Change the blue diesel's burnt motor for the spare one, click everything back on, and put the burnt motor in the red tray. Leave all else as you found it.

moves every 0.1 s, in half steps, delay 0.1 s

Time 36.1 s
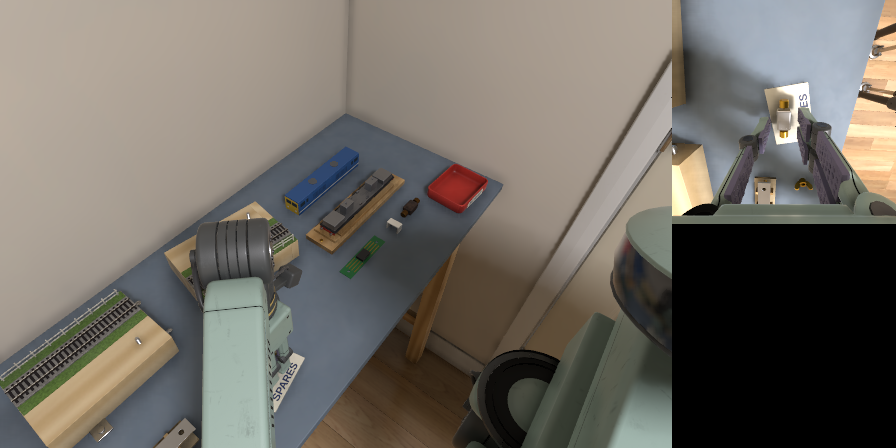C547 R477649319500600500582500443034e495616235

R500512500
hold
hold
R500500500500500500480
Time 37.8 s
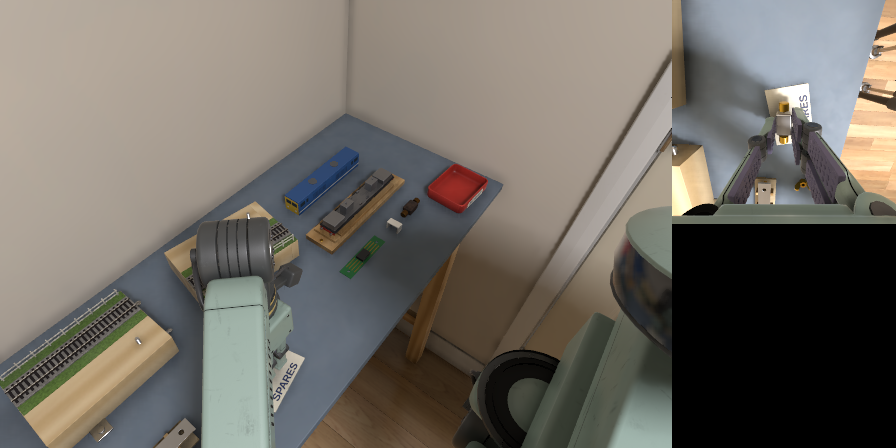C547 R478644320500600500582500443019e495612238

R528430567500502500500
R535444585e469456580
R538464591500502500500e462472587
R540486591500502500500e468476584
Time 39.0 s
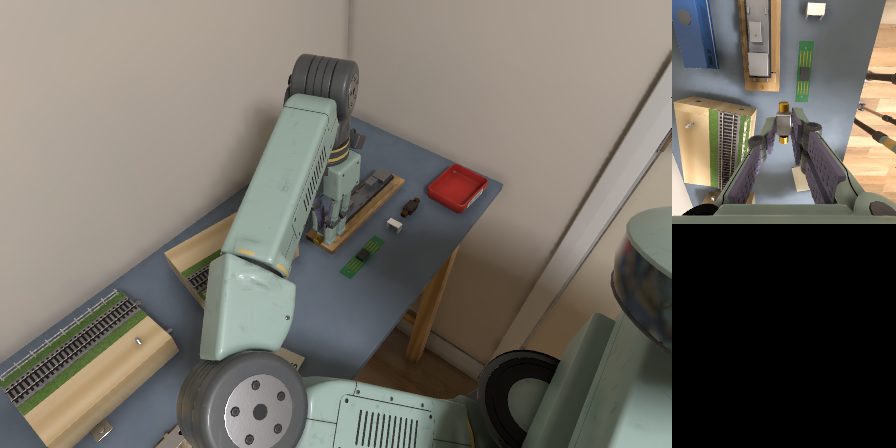C547 R502630376500600499580499440019e481598293

R540500593502502500500e501512606
R539502595e510510603
R538502591
R532508576502502500500
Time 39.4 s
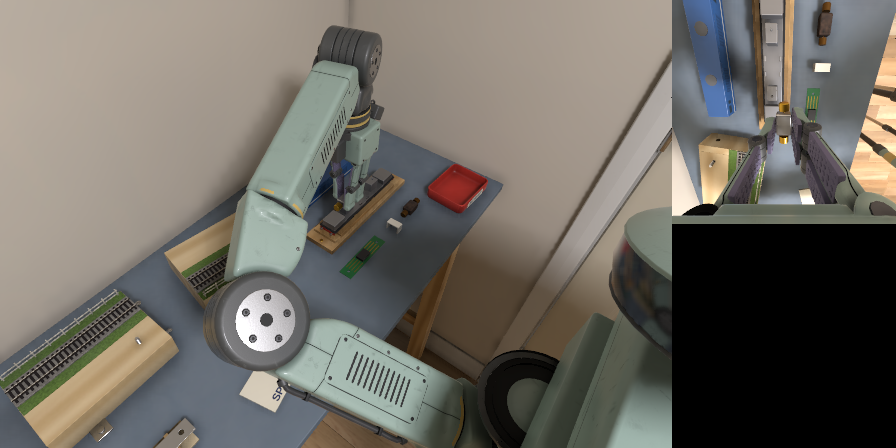C547 R509630393500600499580499440019e483599315

R523518556
R514530539
R508536524
R502530511
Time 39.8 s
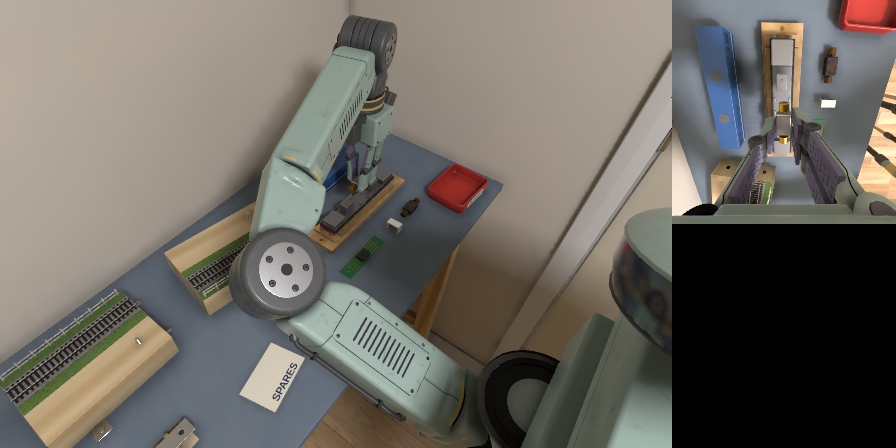C547 R514634404500600500579500439019e485601323

R502518502
hold
R498502500
hold
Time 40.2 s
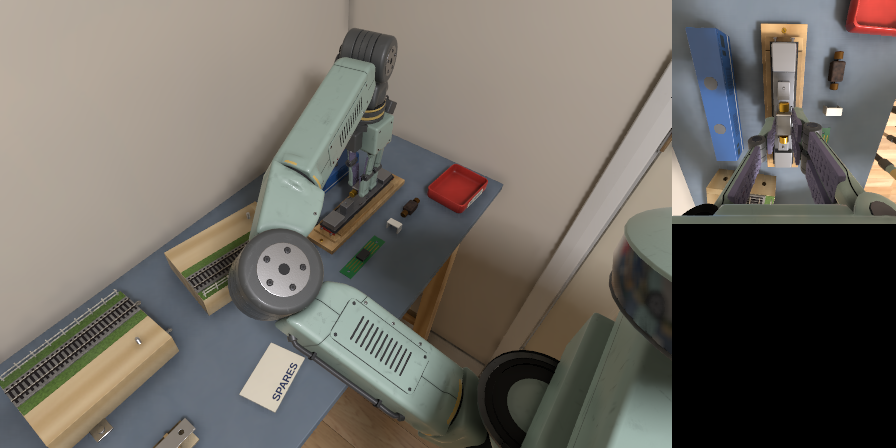C547 R514638405500600500579500439019e484602323

hold
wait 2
R500500500
R500504500
R500506500
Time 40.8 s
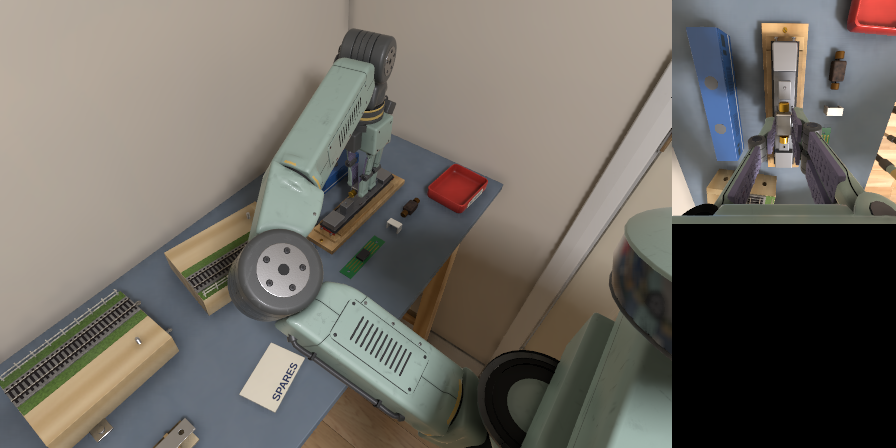C547 R514638405500600500579500439019e484602323

R500510500
R500510500
R500510500
R500510500
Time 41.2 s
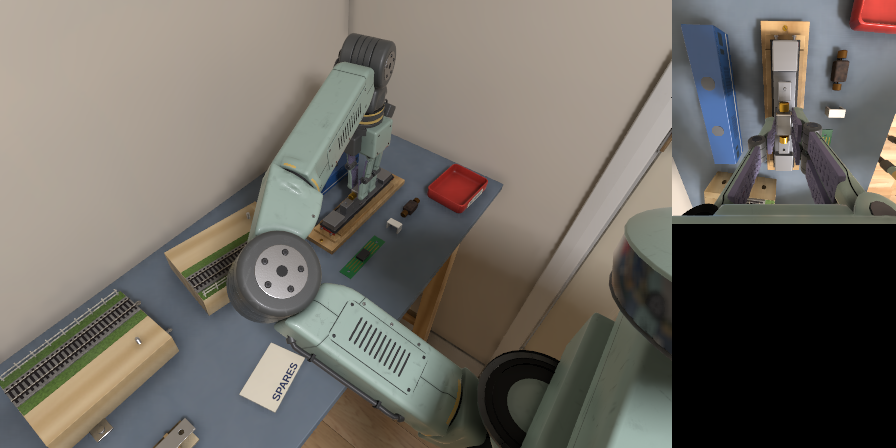C547 R514640405500600500579500439019e484603323

R500510500
R500510500
R500510500
R500510500
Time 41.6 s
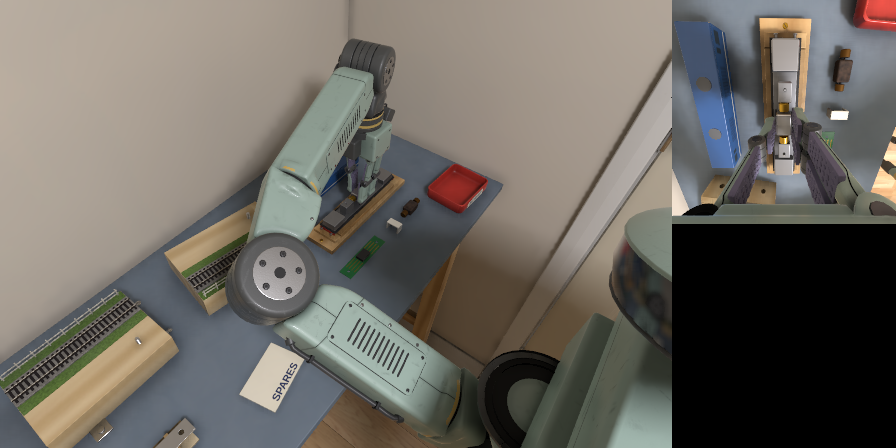C547 R514642405500600500579500439019e483604323

R500510500
hold
hold
hold
R500500500500502502515
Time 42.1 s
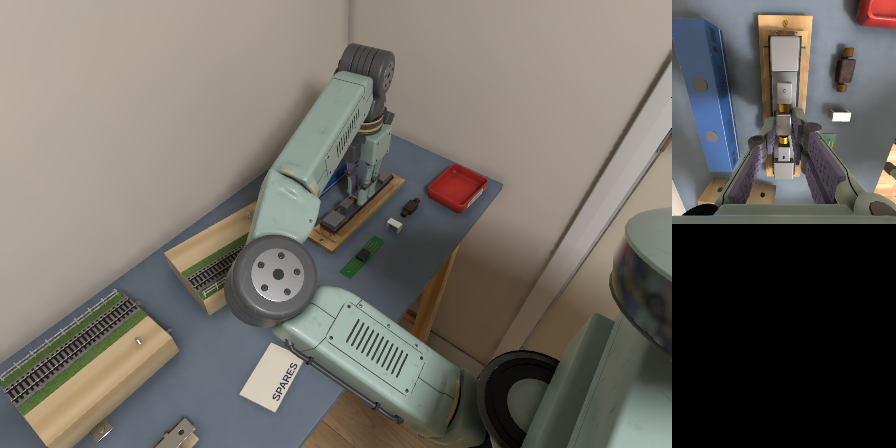C547 R514644405500600500579500439019e483604323

hold
R500500500500500500500
hold
hold
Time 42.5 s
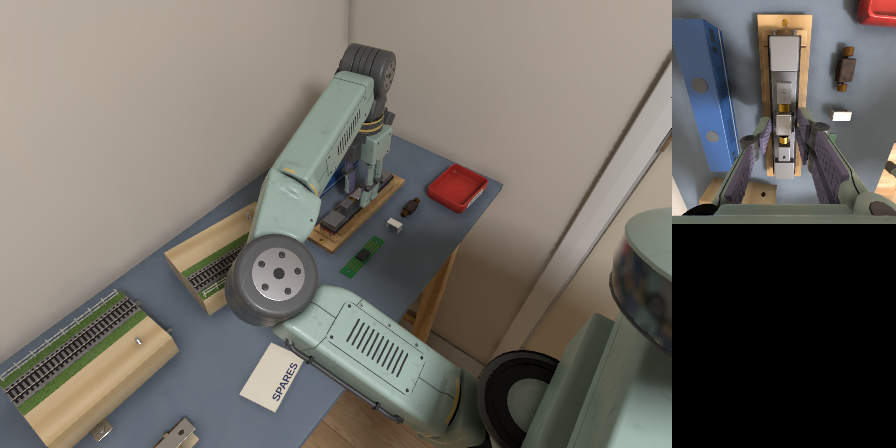C547 R514644405500600500579500439034e483604323

hold
R500498500
R500492500
R500482500
R502470500
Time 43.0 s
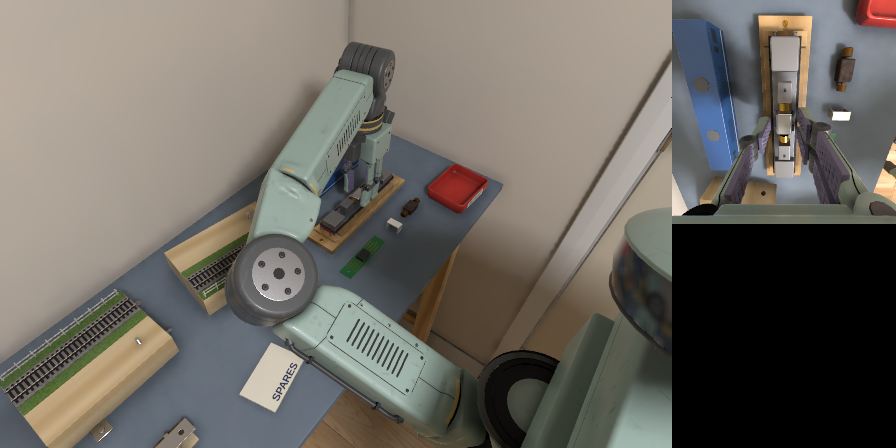C547 R514642405500600500579500439034e483604323

R507468497500500500503
R514476488
R532486475500500500504
R555494458e494502489
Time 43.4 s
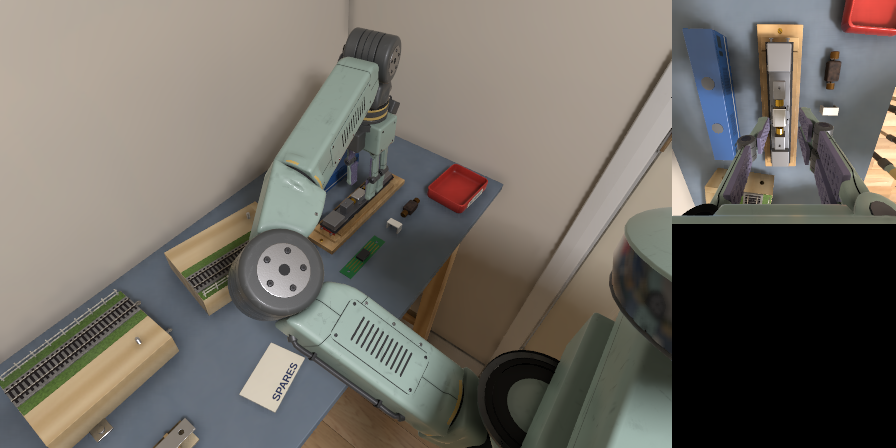C547 R517637402500600500579500439039e485601322

R564504452e487516494
R556516454e487518494
R542526464
R530536476
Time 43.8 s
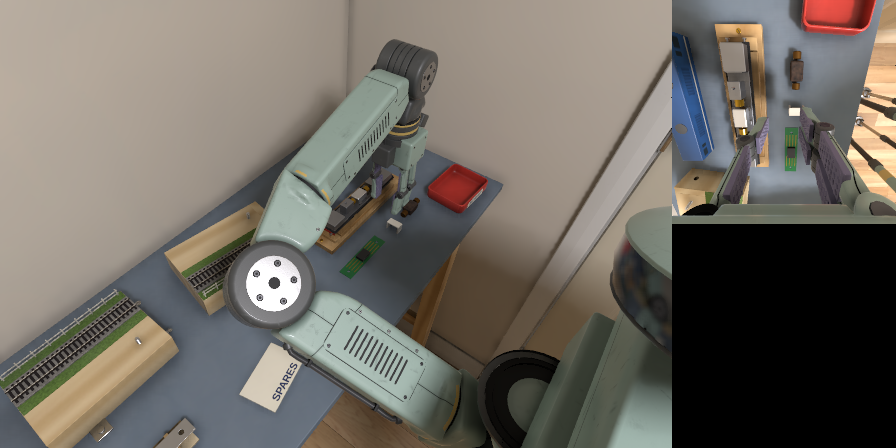C547 R529639393499600501579501439039e482603320

R518536489
R507526495
R502514498
hold
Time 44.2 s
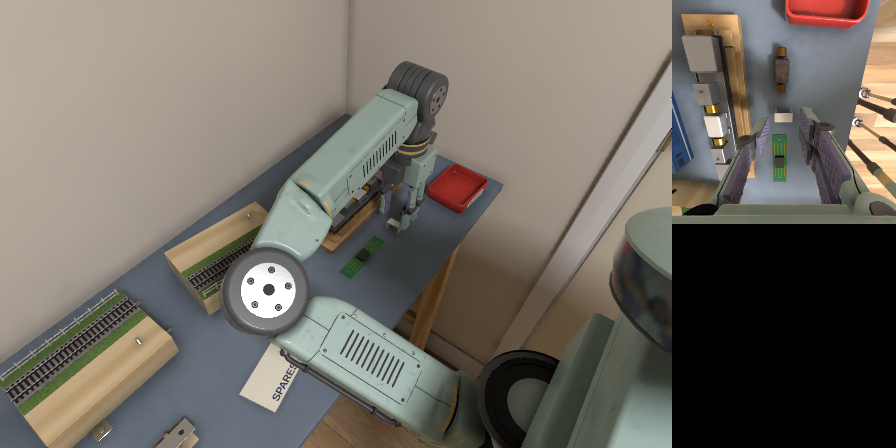C547 R531645392500600500579500439039e481605319

hold
hold
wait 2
R498504502
R498510502
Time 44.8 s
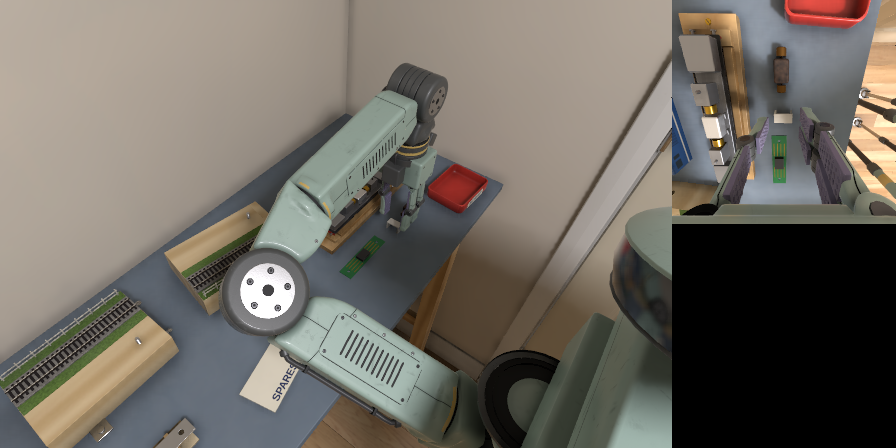C547 R531645392500600500579500439039e481606319

R498518500
R500524500
R500524500
R500520500
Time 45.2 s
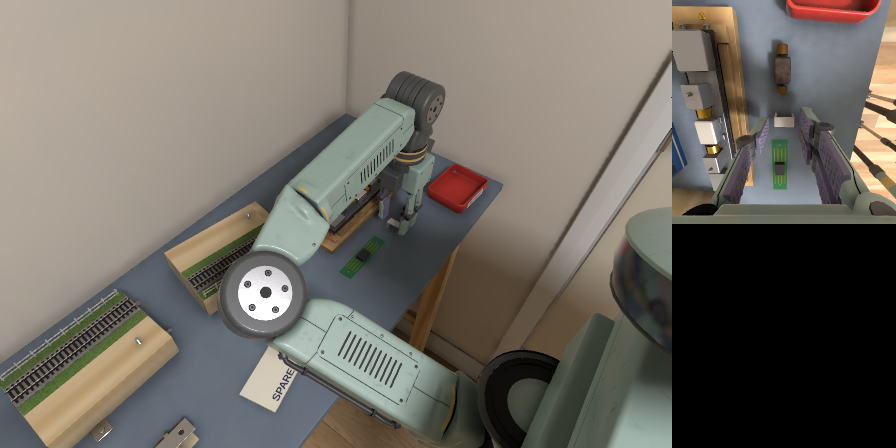C547 R531650392500600500579500439039e480607319

R500512500
R500506500
hold
hold
